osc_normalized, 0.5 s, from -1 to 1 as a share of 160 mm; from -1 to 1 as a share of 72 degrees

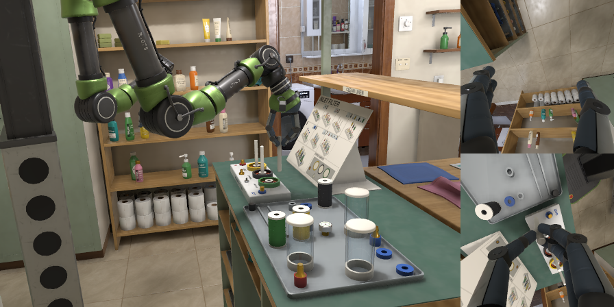R 543 -143 1061, -10 6 -99, -83 54 11, 0, tips 0 -9 146, 12 9 147, -12 7 147. L 344 461 1051, 17 10 -98, -78 62 -7, 126, tips 0 75 145, 12 -74 147, -12 -74 147. Base. Camera -96 -1131 1345, 42 87 -26, 90 -44 -5

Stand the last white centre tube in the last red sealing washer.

[0.095, 0.464, 0.122, 0.000, 0.000, 0.000, 1.00, 0.000, 0.000, 0.000, 0.000, 0.000, 0.000, 0.000, 0.000, 0.000, 0.000, 0.004, -0.002, 0.000, 0.000, 0.000, -1.00, 0.000, 0.000, 0.000, 0.000, 0.000, 0.000, 0.000, 0.000, 0.000, 0.000, 0.000, 0.000]
